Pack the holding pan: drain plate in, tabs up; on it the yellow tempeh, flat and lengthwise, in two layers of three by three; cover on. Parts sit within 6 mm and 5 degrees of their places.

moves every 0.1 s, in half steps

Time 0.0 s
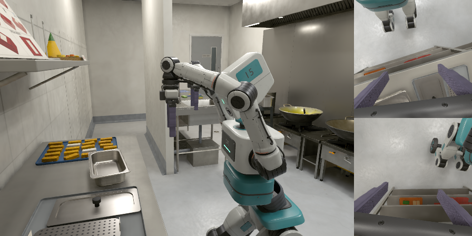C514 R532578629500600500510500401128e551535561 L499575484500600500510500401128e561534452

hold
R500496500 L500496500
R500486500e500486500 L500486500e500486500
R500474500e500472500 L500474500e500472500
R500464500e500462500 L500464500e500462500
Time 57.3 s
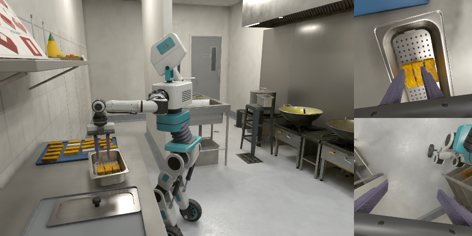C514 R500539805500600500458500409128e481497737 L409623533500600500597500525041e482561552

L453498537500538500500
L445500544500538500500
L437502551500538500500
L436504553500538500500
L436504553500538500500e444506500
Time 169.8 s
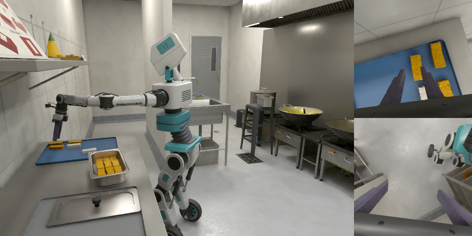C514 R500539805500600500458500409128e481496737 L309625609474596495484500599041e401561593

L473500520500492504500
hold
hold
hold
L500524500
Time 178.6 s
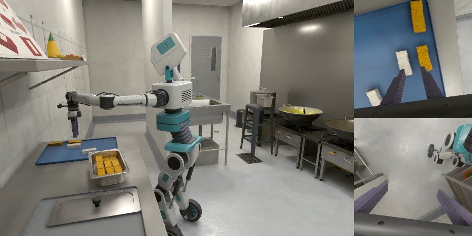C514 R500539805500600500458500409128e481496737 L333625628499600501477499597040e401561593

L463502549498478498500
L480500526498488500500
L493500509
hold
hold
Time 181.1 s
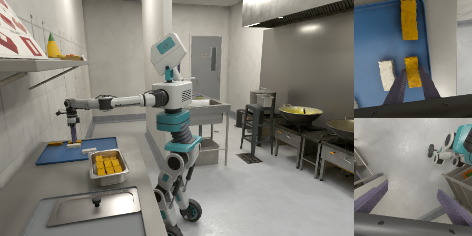C514 R500539805500600500458500409128e481496737 L328638634500600500470500595033e396566604

L500458500
L504418498500502500500
L517414487500508500500
L534436468500516500500
L556466446502526500500
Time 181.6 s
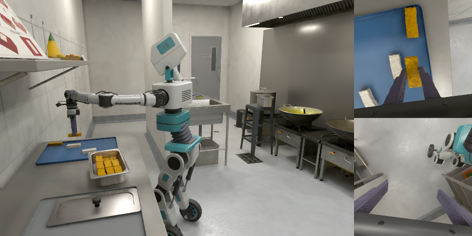C514 R500539805500600500458500409128e481496737 L331622631499600499476500597033e398560597

L575490430502534500500
L581500424500538498500
L583500424500540498500
L583500426500540498500
L583502424500540498500
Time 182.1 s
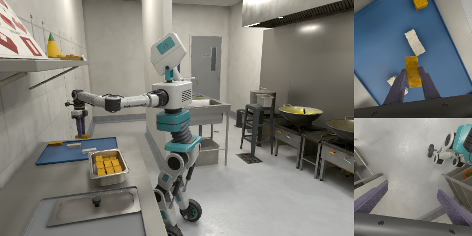C514 R500539805500600500458500409128e481496737 L353621611499600500511500599033e417561572

L583502424500540498500
L583500424500538498500
L583500424500538498500
L583502424500538498500e593512457
Re502502500 L583500424500538498500e594518465
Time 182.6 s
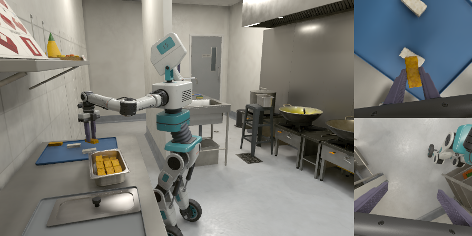C514 R500539805500600500458500409128e481496737 L375621590499600500547500588033e442564556

L581498424500540498500e598520473
L581500424500540498500e595516481
L583502424500538498500
L583502426500538498500e598500495
Re498502500 L583500426500540498500e598480501
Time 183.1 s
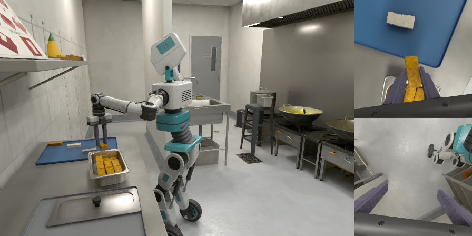C514 R500539805500600500458500409128e481496736 L395621571499600500573500568033e469568551

L581500424498540500500e597472507
L579498426498538500500e589486514
L566498437500532498500e565498513
L551500450500526498500
L528500474
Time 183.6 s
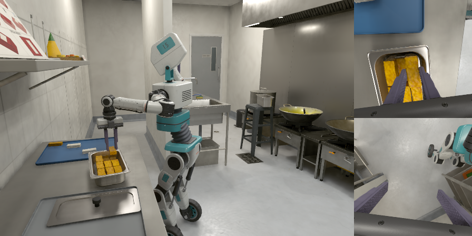C514 R500539805500600500458500409128e481496737 L416621551500600500592500538033e491565554

hold
L500500500
hold
L500504500
L498522500500502500500
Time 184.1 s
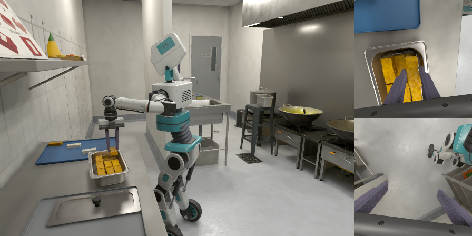C514 R500539805500600500458500409128e481496737 L418621550500600500593500537033e492564554

L498540500
L498542498
L500534498
L500522500e504510502
Re500500500 L500512502500500500504
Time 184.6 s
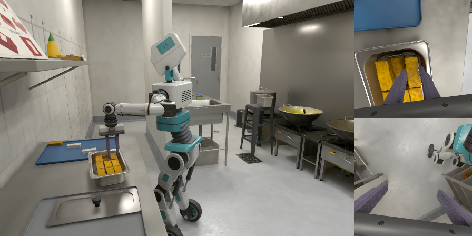C514 R500539805500600500458500409128e481496737 L417630550500600500593500536033e492566555

hold
L500500500
hold
hold
hold
hold
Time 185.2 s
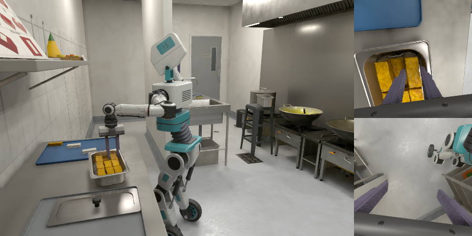C514 R500539805500600500458500409128e481496737 L417631550500600500593500536037e492567555

L500460500
L490426507500496500504
L456446529502486504500
L421486552505474508500
L404504561505470510500e427502485
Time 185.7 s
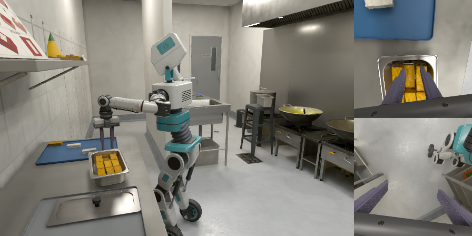C514 R500539805500600500458500409128e481496737 L406621558496600502587502549041e485564553

L402504561505468510500e423506489
L404502561505468510500e421504494
L404502561505470510500e422500498
L404504561505470512500e420500504
L402504561505468512500
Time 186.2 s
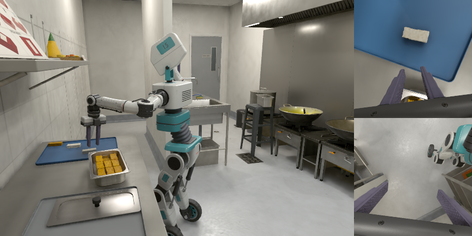C514 R500539805500600500458500409128e481496737 L379622575487599504569507572041e462565551

L402502561505468512500
L404502561507468510500
L404502561505468512500
L404502559505470512500
L406502559505470512500
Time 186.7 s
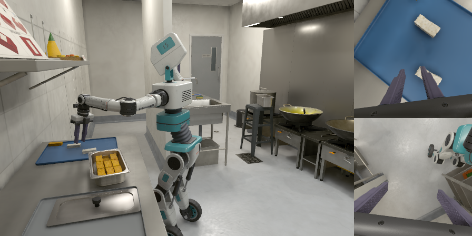C514 R500539805500600500458500409128e481496737 L353623591477597503544508589041e439563557

L406502559505468512500
L404502559505468512500
L404502559505470510500
Re500500500 L404502559505470510500e424496560
L404502559505468512500e428494565
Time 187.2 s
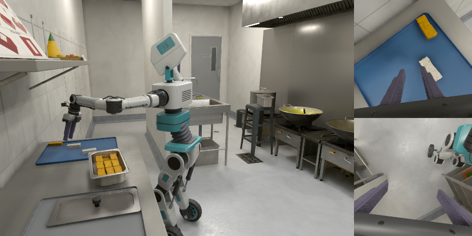C514 R500539805500600500458500409128e481496737 L327624608468595499515506599041e417563572

L404500557505468512500e431498573
L406502557505470512500e434500583
L404502557503470512500
L408502555503470512500
L423502546503474510500
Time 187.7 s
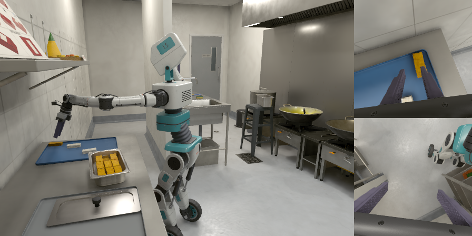C514 R500539805500600500458500409128e481496737 L302624624461592493486501599041e399563597

L442500532503480508500
L469500514
L490500503
hold
hold
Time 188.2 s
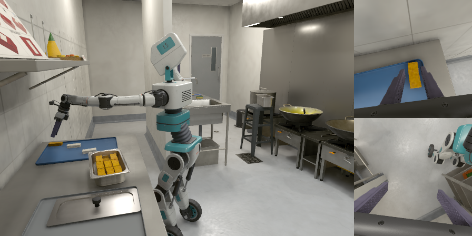C514 R500539805500600500458500409128e481496737 L296624627459591491480500598041e395564608

L498522498
L496544498
L498552500
L500544500
L500528500
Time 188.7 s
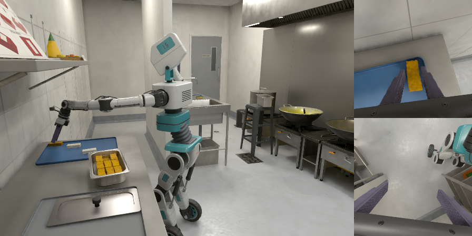C514 R500539805500600500458500409128e481496737 L296635627459591491480500598041e394568609

L500514500
L500506500
hold
hold
L500500500500500500497
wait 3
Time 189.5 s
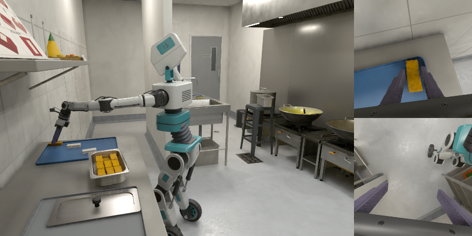C514 R500539805500600500458500409128e481496737 L296636627459591491480500598041e394569609

hold
L500500500500500500497
hold
L500500500500500500497
hold
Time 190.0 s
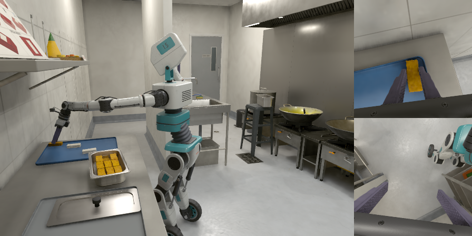C514 R500539805500600500458500409128e481496737 L296636627459591491480500598033e394569609

hold
hold
L500500500500500500497
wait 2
L500460500
L506424498
L525418482500504500500
L546436467500508500500
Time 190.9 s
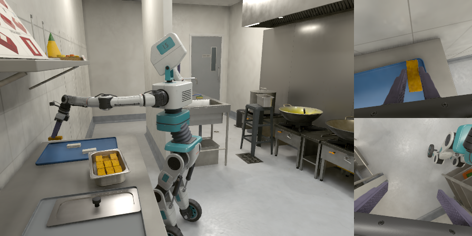C514 R500539805500600500458500409128e481496737 L298624626459591492481500598032e396564604

L555462458500518500500
L559486458500528498500
L569496453502534498500
L580500444502534498500
L586500440500532500500
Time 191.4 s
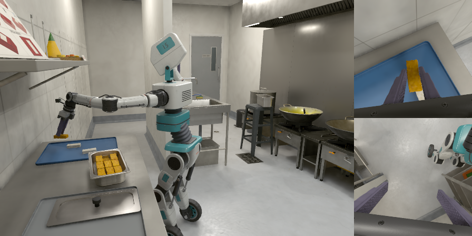C514 R500539805500600500458500409128e481496737 L316618613458591502506500600032e411563578

L588502440500530500500
L588502442500530498500
L586502442500532498500
L586502440500532498500
L588502440500532498500
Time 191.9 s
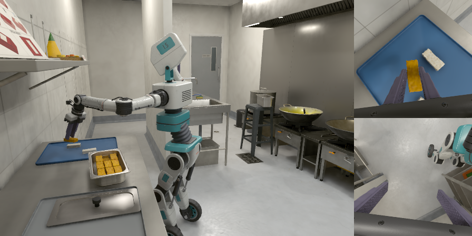C514 R500539805500600500458500409128e481496737 L339619597460591514534501594032e435563559

L588500440502532498500e590502463
L586500440502530498500e588506472
L586500440500530498500e585506478
L588500440500532498500e581506488
L588500440500532498500e576508491
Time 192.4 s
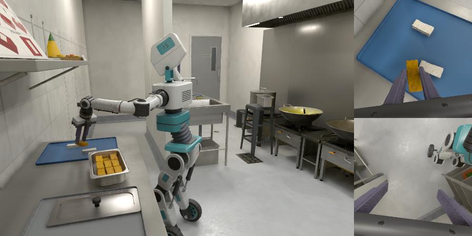C514 R500539805500600500458500409128e481496737 L360619582465591524557500582032e460564552

L586502440500530500500e572510497
L586502440500530500500e564512499
L588500440500532498500e556508502
L588500440498532498500e552506504
L586500440498530500500e544504505
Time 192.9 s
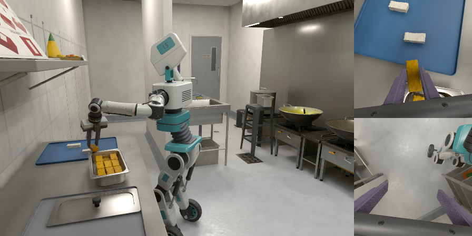C514 R500539805500600500458500409128e481496737 L387619563475591534580500560032e478567552

L588500440500530498500e543504507
L586500442500530498500e532502506
L571500451500526500500e522502504
L553502462498520498500
L528500478498512498500
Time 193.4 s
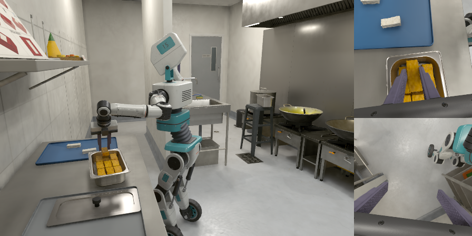C514 R500539805500600500458500409128e481496737 L406619550483591539592501540032e486568553

L510500493
hold
hold
L498520500
L498538498
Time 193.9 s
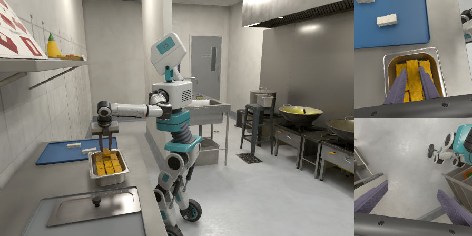C514 R500539805500600500458500409128e481496737 L408620548485591539593500536032e486568553

L498540498
L500532500
L500520500
L500508500500500500504
hold
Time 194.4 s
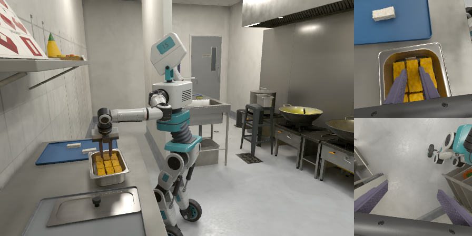C514 R500539805500600500458500409128e481496737 L408628548485591539593500536032e486569553

hold
hold
L500500500
hold
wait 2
L500472500
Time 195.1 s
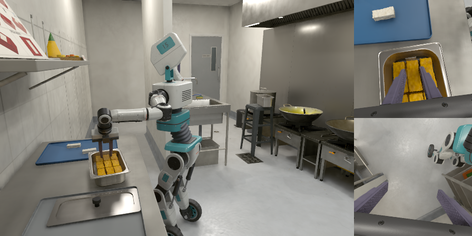C514 R500539805500600500458500409128e481496737 L408627548485591539593500536036e486569553

L500446500e496492498
L500436502
L500444502
L500466500
hold
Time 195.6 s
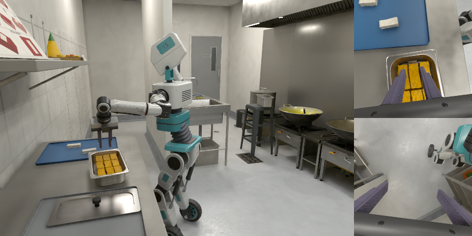C514 R500539805500600500458500409128e481496737 L408614548485591539593500536036e485566553

hold
hold
B499500497
B495500490
B489500480
R504500500 B483500469
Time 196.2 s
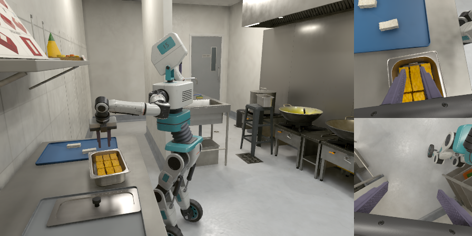C514 R506539804500600500456500410128e485496736 L406614550486591539594500534036e483566553

L500498502 B477501459
B473501450
B469502443
R502500500 L500500500 B465502436
B462503430
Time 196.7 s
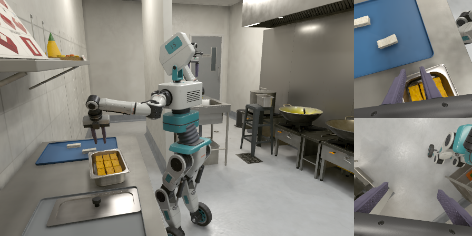C514 R544540794500600500439500421128e510496732 L396614565494591541599500514036e472566552

L500500500 B460503425
R502498498 B458503422
B457503421
B458503422
B459503423
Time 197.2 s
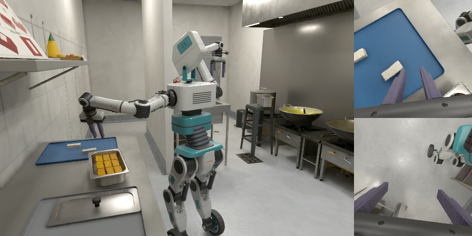C514 R596539765500600500418500442128e545496716 L387614590506591541599500485036e456566554

B460503426
B463502430
R498500500 B466502436
B470502444
B474501452
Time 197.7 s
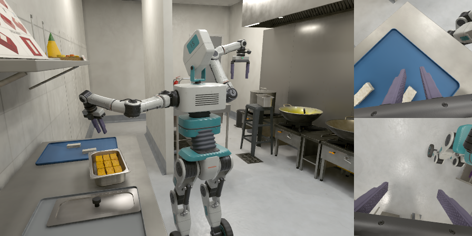C514 R632539729500600500406500465128e570496694 L385614612517591538592500460036e443566561

L498502498 B479501461
B484501470
R498500502 L500500500 B489500481
L500500500 B495500492
R498502504 L500500498 B494500505
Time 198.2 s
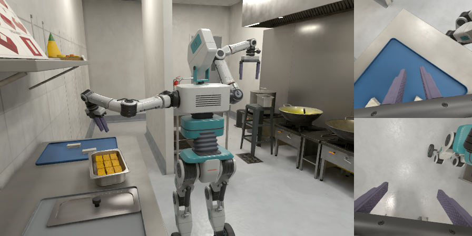C514 R643539712500600500403500474128e578496684 L386614620520591536587500451036e438566564

B484499522
L500500494 B470499539
R501496492 B459498552
B452497561
L502500498 B449497565
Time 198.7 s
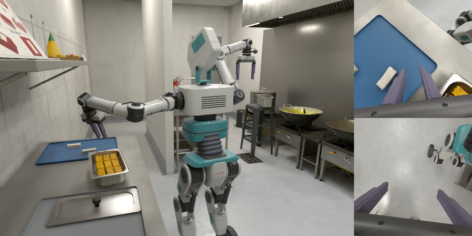C514 R634539711500600500408500460128e574496672 L394614579515591539594500465036e455566532

B451498563
L500500500 B457498555
B467498543
B479499527
L498500506 B492500511
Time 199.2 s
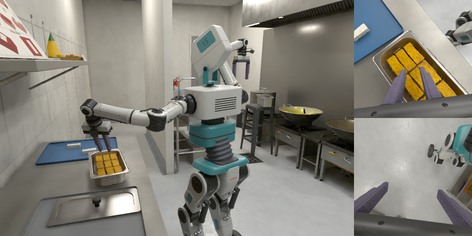C514 R625539705500600500417500444128e573496656 L413614533507591541599500483036e482566496

R500502502 L496500506
hold
L500500502
hold
hold
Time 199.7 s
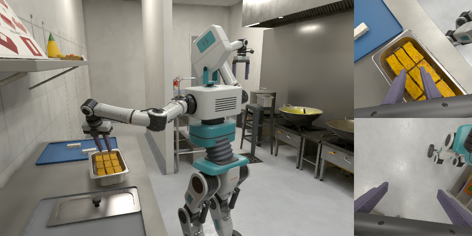C514 R624539705500600500418500443128e573496656 L413614532507591541599500484036e482566496

R498500502
hold
R500500500
hold
L501500492498498500520
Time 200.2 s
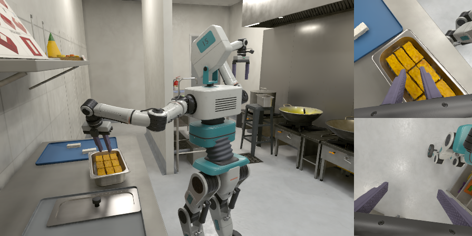C514 R624539705500600500418500443128e573496656 L413614532507591541599500484036e482566496

L505504464494494500500
L511508431490488499500
L515510407486484499500
L519512396484482499500e529490490
L518512392482482499500e527494492
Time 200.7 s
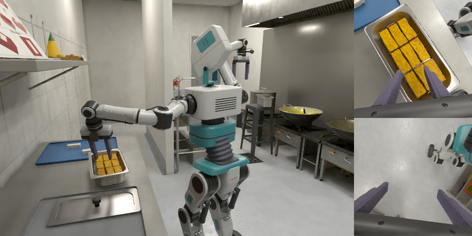C514 R624539705500600500418500443128e573496656 L417617510503595531600498497056e488563494

L518512392482482497500
L518512392480480497500
L518512392480480499500
L520510392482482499500
L520510390482482499500e506492500
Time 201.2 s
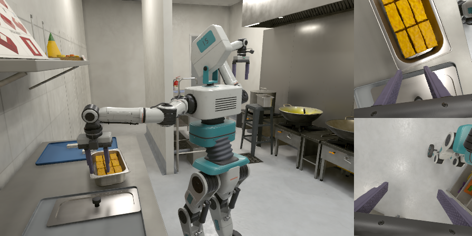C514 R624539705500600500418500443128e572496656 L422619480500599515599498515056e493560493

L520512392480482497500e496494500
L519510396482482497500e492496503
L516508409484484499500
L513508427486486501500
L505506460
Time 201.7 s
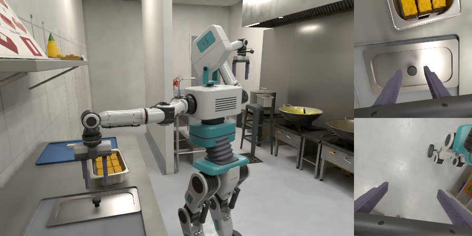C514 R624539705500600500418500443128e573496656 L427622456500600501595500530056e491559494

L501500488
hold
hold
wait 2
L498500500
hold
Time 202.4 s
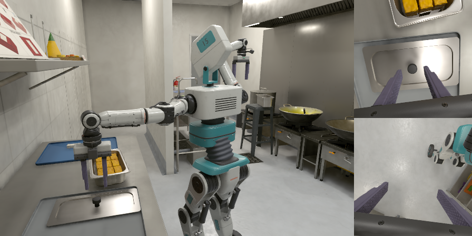C514 R624539705500600500418500443128e573496656 L426622455500600500595500530056e491558494

hold
L500502500
L499504492500504500500
L499512484500508500500
L499532488500506500500
L500552496
